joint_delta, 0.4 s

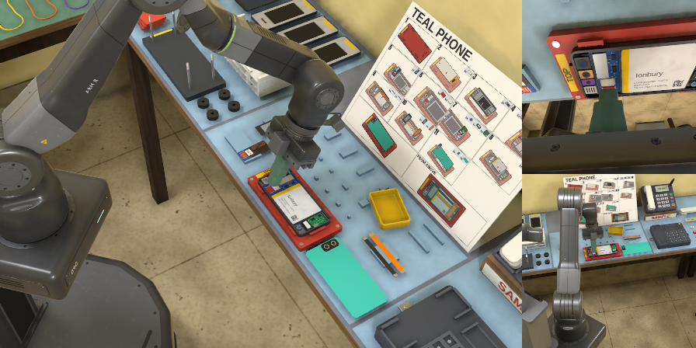R joints -32 51 76 -5 76 -10, 510 180 43, -29 -29 -91, 70 -71 0, 0. Torso joints 414. Base. Camera 696 -681 1087, -16 63 -76, 97 24 0

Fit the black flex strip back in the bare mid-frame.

R522490497500473479528 B500500500
